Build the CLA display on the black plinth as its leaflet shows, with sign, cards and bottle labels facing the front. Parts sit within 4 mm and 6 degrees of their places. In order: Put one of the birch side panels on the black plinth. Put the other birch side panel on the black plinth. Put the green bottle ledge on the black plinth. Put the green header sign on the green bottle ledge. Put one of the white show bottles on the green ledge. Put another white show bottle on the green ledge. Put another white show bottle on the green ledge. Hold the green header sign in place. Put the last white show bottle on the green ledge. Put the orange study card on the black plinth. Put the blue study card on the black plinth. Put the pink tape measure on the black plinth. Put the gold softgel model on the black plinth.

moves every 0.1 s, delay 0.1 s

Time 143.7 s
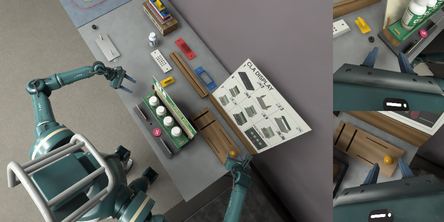C573 R587769267515584552596500471054e541703175 L447763364571567478471500404056e342714342

R502519511
R502510506
hold
hold
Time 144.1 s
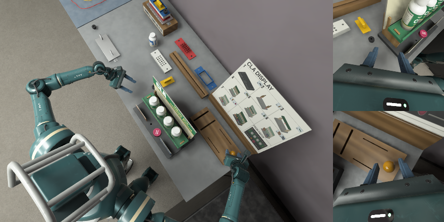C573 R588775271516584552596500471054e544705181 L447763364571567478471500404056e342714342

R500500500500500500460
R500500500499499500460
R500500500499499500460
R500499500500500500460
R500500500500500500464
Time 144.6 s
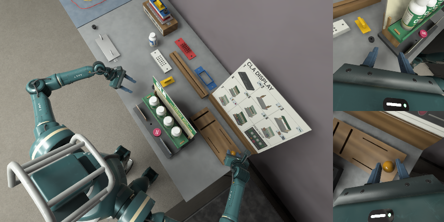C573 R588775271515584552596500472036e544705182 L447763364571567478471500404056e342714342

hold
hold
hold
R500490500
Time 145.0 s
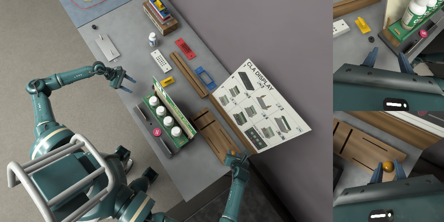C573 R588775271515584552596500472031e544705182 L447763364571567478471500404056e342714342

R498480500
R494471502501502500500
R486469503500503500500
R476464505500505500500
